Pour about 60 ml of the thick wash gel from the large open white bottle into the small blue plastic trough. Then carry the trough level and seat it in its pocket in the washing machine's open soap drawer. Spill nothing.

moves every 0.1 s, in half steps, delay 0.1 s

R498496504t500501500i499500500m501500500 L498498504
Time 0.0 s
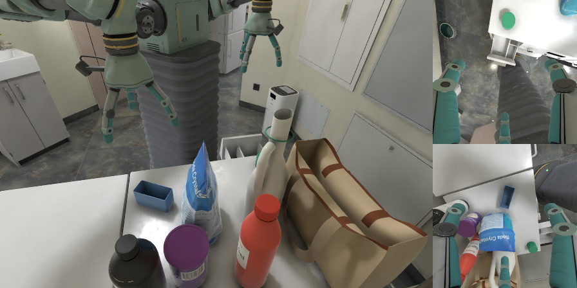C537 R455567358500600500555500584142t500418647i571541647m429541647e391509389 L532558441500600500446500416142t500582647i571459647m429459647e558503508

R509496504501500494500t500509500i492496500m508496500 L506498516
R529496504504500486500t500512500i490494500m510494500 L518498534
R557496504506500472500t500511500i491494500m509494500 L539498565
R587494506510500458500t500507499i491495499m509495499 L558498596
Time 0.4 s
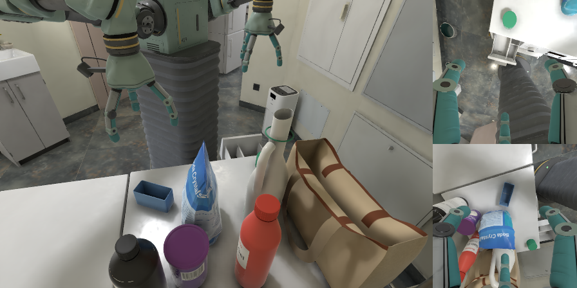C537 R457567358504600501555497584127t500429647i562536647m438536647e391510389 L534558444500600500446500416142t500582647i571459647m429459647e559503509

R608490509512502444500t500506500i491495500m509495500 L573498620
R619488513515502432500t500505500i491495500m509495500 L580498634
R615486518515504426500t500506500i490494500m510494500 L583496638
R604484522514504423500t500507500i496498500m504498500 L582496640
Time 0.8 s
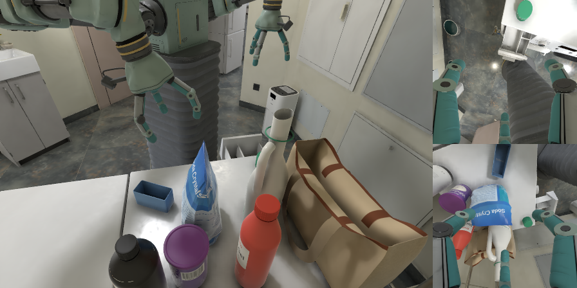C537 R475566359533594508551476583105t500436647i551530647m449530647e392514387 L546558462500600500446500416142t500582647i571459647m429459647e568503526

R591484527513506422500t500508500i496498500m504498500 L582496640
R579484533513508422500i500499500m500499500 L584498640
R570486540513508422500t500509500i482489498m518489498 L585498639
R560488547511510422500t500500499i498499500m502499500 L583498638
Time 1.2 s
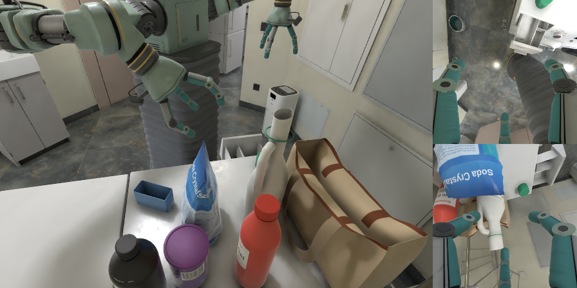C537 R491563363568572512538451579092t500445647i546527647m453527647e388525387 L560558483500600500446500416142t500582647i571459647m429459647e575503549

R553492554511510422500t500501500i497499500m503499500 L573498622
R545498562511512422500i507504500m493504500 L558498600
R541510571510514423500 L538498567
R540522577509518425500i504502500 L520498538
